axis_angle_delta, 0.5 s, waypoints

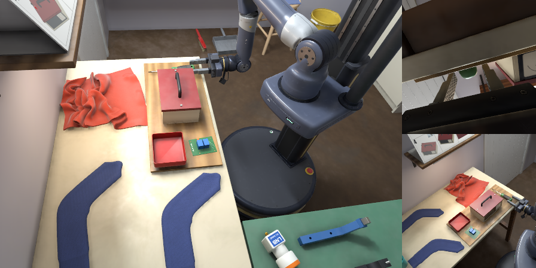R 295 -382 36, 91 -41 -6, 41 91 0, 52. Base. Camera 857 418 843, -38 -47 -80, -83 55 8

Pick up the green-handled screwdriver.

position: 1.8 -1.0 -1.1; rotation: 0.07 0.50 -0.86 0.2
base: 0.0 0.0 0.0
